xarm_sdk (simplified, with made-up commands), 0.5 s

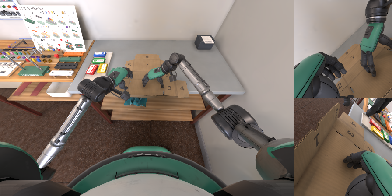R 517 -40 818, 1 0 -100, 11 99 0, 96, tips 15 -12 123, 21 106 124, 5 102 126, -13 107 122, -28 104 102. L 459 98 918, 37 -15 -92, -86 32 -40, 46, tips 15 -16 125, 21 -77 125, 4 -78 126, -12 -79 122, -27 -80 109. Base. Head 0 52. Camera 114 0 1306, 53 0 -84, 0 -100 0
right.set_servo_cartesian([516.7, -39.5, 817.7, -180.0, 0.9, 173.8])
right.set_gripper_position(850)
right.move_thumb(14.9, -12.2, 122.6)
right.move_index(21.1, 105.8, 123.9)
right.move_middle(4.7, 102.3, 125.9)
right.move_ring(-12.6, 107.2, 122.0)
right.move_little(-27.9, 104.4, 102.2)
left.set_servo_cartesian([459.4, 98.2, 917.8, -156.3, -0.4, -110.3])
left.set_gripper_position(411)
left.move_thumb(15.1, -16.1, 124.6)
left.move_index(20.9, -77.2, 125.0)
left.move_middle(4.1, -78.0, 125.8)
left.move_ring(-12.4, -78.6, 121.7)
left.move_little(-27.2, -80.4, 108.9)
base.move(0.0, 0.0, 0.0)
head.move(0.0, 52.0)

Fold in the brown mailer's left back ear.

right.set_servo_cartesian([514.0, -37.3, 812.9, -176.4, -0.3, 170.9])
right.move_thumb(15.0, -12.3, 122.6)
right.move_index(21.0, 105.1, 123.8)
right.move_middle(3.6, 102.5, 127.7)
right.move_ring(-12.5, 106.3, 122.0)
right.move_little(-28.6, 104.4, 102.6)
left.set_servo_cartesian([476.8, 114.2, 911.1, -154.6, -0.7, -114.2])
left.set_gripper_position(409)
left.move_thumb(14.9, -16.3, 124.3)
left.move_index(20.9, -77.4, 125.0)
left.move_middle(4.1, -78.2, 125.8)
base.move(0.1, 0.1, 0.0)
head.move(-0.2, 51.8)
